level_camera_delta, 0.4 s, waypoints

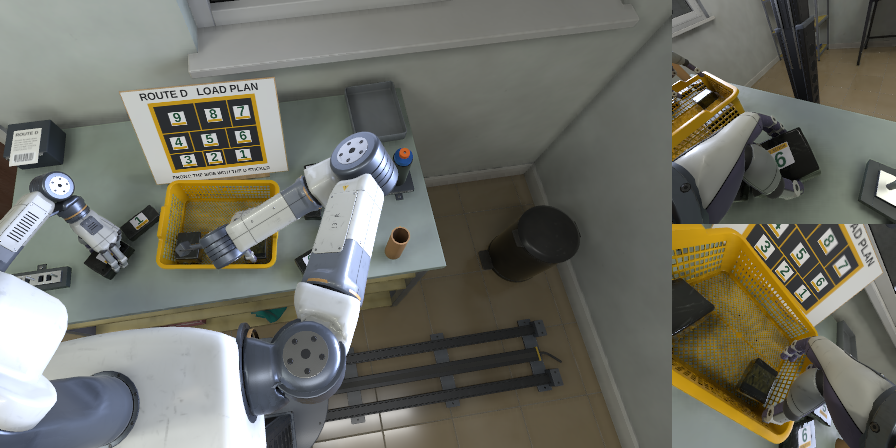R -203 964 324, 19 98 -10, -6 11 99, 83, tips 15 -3 125, 24 92 126, 6 97 125, -10 40 66, -22 40 59. L -598 1022 290, -15 95 -29, -87 1 49, 73, tips 15 -2 124, 23 -89 125, 6 -89 125, -10 -43 56, -22 -41 51. Base. Camera 1052, 1 93 36, 100 -1 0

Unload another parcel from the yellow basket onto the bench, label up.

R501550500501499501494t500506501i500499500m500495500r500500500l500500499 L500473500500500500521t500510500i500489500m500489500r500503505l500502505 B500500500
